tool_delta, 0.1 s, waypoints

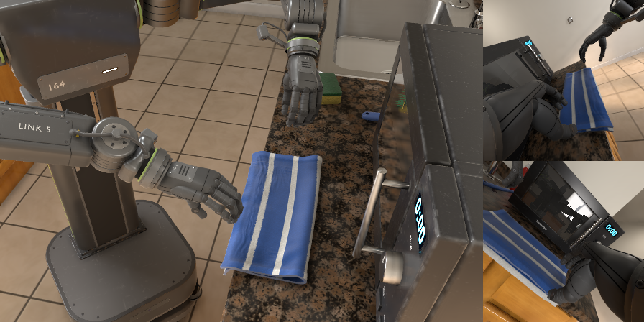R -28 564 505, 40 91 -8, 90 -40 -17, 50, tips 13 8 105, 18 71 106, 3 71 106, -10 71 102, -23 73 92. L 102 532 729, -19 96 -21, -19 18 97, 37, tips 13 -15 104, 17 -65 105, 3 -65 106, -11 -65 102, -23 -67 92. Camera 1545, 1 67 74, 100 -2 0

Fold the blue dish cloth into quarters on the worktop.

R500500501500500500501t500500500i500501500m500500500r500500500l500500500 L520484502494495511499t500500500i500500500m500501500r500501500l500501500
